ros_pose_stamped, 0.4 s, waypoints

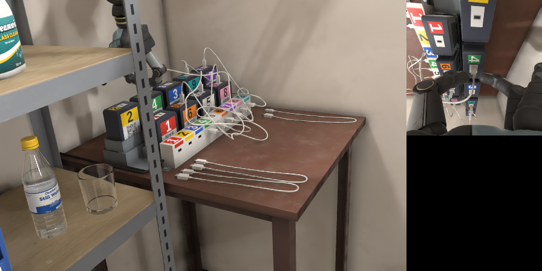R 869 -153 179, 2 -21 -98, 99 -10 4, 19, tips 0 -22 158, 30 125 157, 0 20 161, -30 125 157. Base. Camera 191 822 484, 43 -82 -37, -90 -43 -9
pose: {position: {x: 0.8695, y: -0.1526, z: 0.1793}, orientation: {x: 0.740, y: 0.664, z: -0.062, w: 0.085}}
gripper: {position: 0.0192}
thumb: {thumb_x: 0.0000, thumb_y: -0.0225, thumb_z: 0.1580}
index: {index_x: 0.0303, index_y: 0.1247, index_z: 0.1568}
middle: {middle_x: 0.0000, middle_y: 0.0201, middle_z: 0.1607}
ring: {ring_x: -0.0303, ring_y: 0.1249, ring_z: 0.1566}
base: {forward: 0.0000, left: 0.0000, turn_left: 0.000}

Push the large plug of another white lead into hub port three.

pose: {position: {x: 0.8695, y: -0.1499, z: 0.1917}, orientation: {x: 0.740, y: 0.664, z: -0.062, w: 0.085}}
gripper: {position: 0.0196}
thumb: {thumb_x: 0.0000, thumb_y: -0.0227, thumb_z: 0.1582}
index: {index_x: 0.0303, index_y: 0.1246, index_z: 0.1569}
middle: {middle_x: 0.0000, middle_y: 0.0199, middle_z: 0.1598}
ring: {ring_x: -0.0303, ring_y: 0.1250, ring_z: 0.1565}
